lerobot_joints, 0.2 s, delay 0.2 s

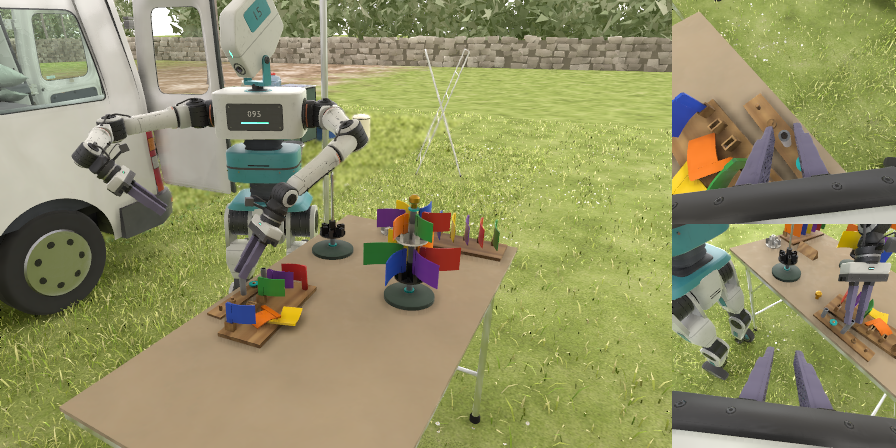R joints 82 55 -86 74 -48 87 -92, 475 -235 1002, -22 67 -71, 95 31 0, 31. L joints 88 25 -116 73 -72 29 -18, 617 52 864, 31 -48 -82, -83 -55 0, 31. Torso joints 404. Base. Camera 1844 446 1527, -92 -9 -38, -9 100 -1
{"right_j1.pos": 82.3, "right_j2.pos": 55.3, "right_j3.pos": -85.9, "right_j4.pos": 73.9, "right_j5.pos": -48.4, "right_j6.pos": 87.3, "right_j7.pos": -92.4, "right_grip.pos": 25, "left_j1.pos": 88.0, "left_j2.pos": 25.4, "left_j3.pos": -116.4, "left_j4.pos": 73.4, "left_j5.pos": -72.1, "left_j6.pos": 29.4, "left_j7.pos": -17.9, "left_grip.pos": 24, "t1.pos": 403.7, "forward.pos": 0.0, "left.pos": 0.0, "turn_left.pos": 0.0}

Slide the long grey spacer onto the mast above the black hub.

{"right_j1.pos": 82.3, "right_j2.pos": 55.4, "right_j3.pos": -85.9, "right_j4.pos": 73.9, "right_j5.pos": -48.4, "right_j6.pos": 87.3, "right_j7.pos": -92.4, "right_grip.pos": 25, "left_j1.pos": 83.7, "left_j2.pos": 24.0, "left_j3.pos": -116.0, "left_j4.pos": 69.8, "left_j5.pos": -72.3, "left_j6.pos": 27.4, "left_j7.pos": -20.5, "left_grip.pos": 24, "t1.pos": 403.7, "forward.pos": -0.2, "left.pos": 0.0, "turn_left.pos": 0.0}
